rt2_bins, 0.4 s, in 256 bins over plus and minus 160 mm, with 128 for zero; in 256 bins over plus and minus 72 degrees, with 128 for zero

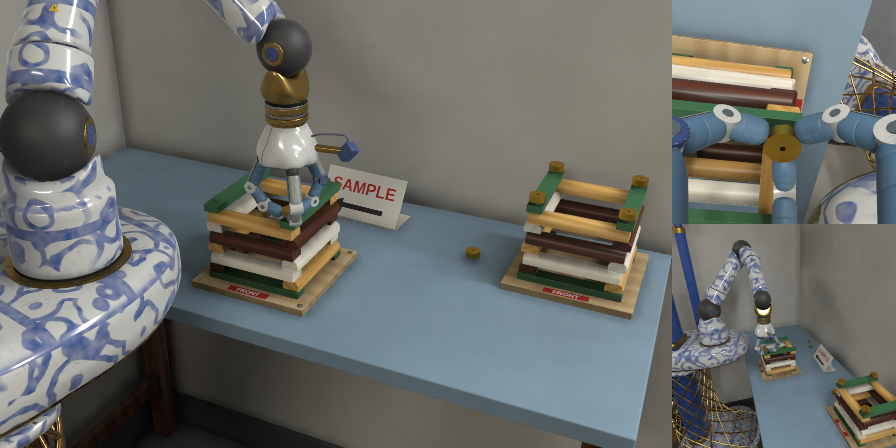R 337 -143 946, 0 0 -100, -98 18 0, 22, tips 0 -20 132, 16 7 132, -16 10 133. Base. Camera -430 -826 1463, 70 55 -46, 61 -79 0

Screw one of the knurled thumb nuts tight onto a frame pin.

0 128 128 129 128 128 208 205 128 125 128 131 129 128 126 130 128 128 128 128
